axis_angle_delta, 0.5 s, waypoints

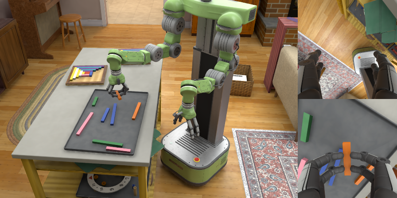R 563 -197 878, 0 0 -100, -91 42 0, 12, tips 18 -15 130, 18 14 130, -18 14 130, -18 -14 130. L 473 257 833, 0 0 -100, -19 -98 0, 126, tips 18 74 147, 18 -74 147, -18 -74 147, -18 74 147. Base. Camera 1432 983 1848, -57 -60 -57, -72 70 -2

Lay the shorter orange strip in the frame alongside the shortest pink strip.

right position: -1.1 -14.3 0.8; rotation: 0.00 0.02 -1.00 37.1; gripper: 0.0; thumb: 0.0 0.4 -0.2; index: 0.0 -0.7 -0.4; middle: 0.0 -0.7 -0.4; ring: 0.0 0.8 -0.4
left position: 0.0 -0.1 0.0; rotation: 0.98 -0.09 0.20 0.1
base: 0.0 0.0 0.0
